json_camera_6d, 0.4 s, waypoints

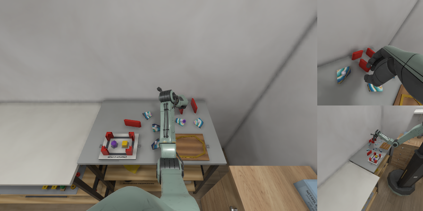R 123 9 940, -9 49 87, 88 -37 30, 24, tips 20 35 148, 30 78 150, 8 78 149, -13 49 79. Base. Head 56 45. Camera 778, 0 -71 -71
{"arm": {"position": [0.123, 0.009, 0.940], "rotation": [-0.469, -0.790, 0.396, 0.879, -0.371, 0.301], "gripper": 0.024, "thumb": [0.020, 0.035, 0.148], "index": [0.030, 0.078, 0.150], "middle": [0.008, 0.078, 0.149], "ring": [-0.013, 0.049, 0.079]}, "base": [0.000, 0.000, 0.000], "head": [0.976, 0.786]}

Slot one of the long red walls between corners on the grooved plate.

{"arm": {"position": [0.270, -0.034, 0.990], "rotation": [-0.137, -0.912, 0.386, 0.989, -0.105, 0.102], "gripper": 0.026, "thumb": [0.020, 0.034, 0.148], "index": [0.030, 0.078, 0.150], "middle": [0.008, 0.079, 0.149], "ring": [-0.013, 0.049, 0.080]}, "base": [0.000, 0.000, 0.000], "head": [0.975, 0.786]}
